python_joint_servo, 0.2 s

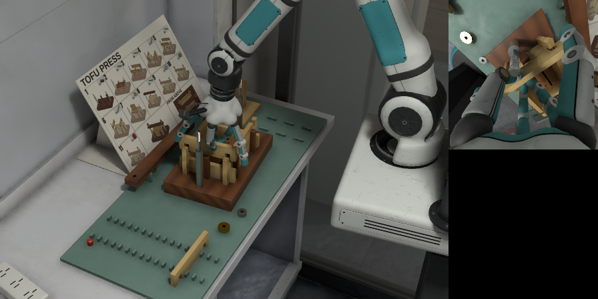R joints 5 20 125 0 28 87, 510 -42 924, 12 -1 -99, -4 -100 0, 8, tips 0 -12 146, 89 -29 145, 6 10 146, -6 10 145, -89 -29 145. Torso joints 701. Base. Camera 10 1234 1960, 28 -74 -61, -94 -35 0
arm.servo_j([0.096, 0.357, 2.182, 0.007, 0.485, 1.512])
arm.gripper.move(0.008)
arm.move_thumb(0.000, -0.012, 0.146)
arm.move_index(0.089, -0.029, 0.145)
arm.move_middle(0.006, 0.010, 0.146)
arm.move_ring(-0.006, 0.010, 0.145)
arm.move_little(-0.089, -0.029, 0.145)
torso.move(0.701)
base.move(0.000, 0.000, 0.000)

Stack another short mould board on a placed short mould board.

arm.servo_j([0.094, 0.368, 2.181, 0.007, 0.475, 1.513])
arm.gripper.move(0.004)
arm.move_thumb(0.000, 0.012, 0.130)
arm.move_middle(-0.003, -0.011, 0.132)
arm.move_ring(0.003, -0.008, 0.132)
arm.move_little(-0.090, -0.029, 0.145)
